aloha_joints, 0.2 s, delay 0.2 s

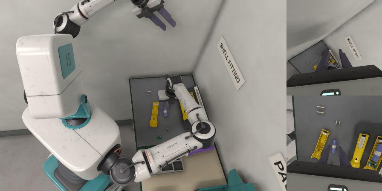R joints 101 31 -110 89 -80 76 10, 503 -154 55, 0 0 -100, 72 -69 0, 34. L joints 124 14 -81 53 106 -77 71, 616 -2 492, 51 -49 -71, 20 -73 65, 40. Torso joints 292. Base. Camera -36 -343 1043, 44 30 -85, 63 -78 5
[2.161, 0.243, -1.412, 0.933, 1.852, -1.350, 1.232, 0.31, 1.769, 0.535, -1.928, 1.559, -1.394, 1.323, 0.167, 0.27, 0.292, 0.000, 0.000, 0.000]

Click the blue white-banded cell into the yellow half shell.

[2.160, 0.244, -1.412, 0.934, 1.852, -1.350, 1.233, 0.31, 1.767, 0.537, -1.928, 1.557, -1.393, 1.324, 0.156, 0.27, 0.292, 0.000, 0.000, 0.000]
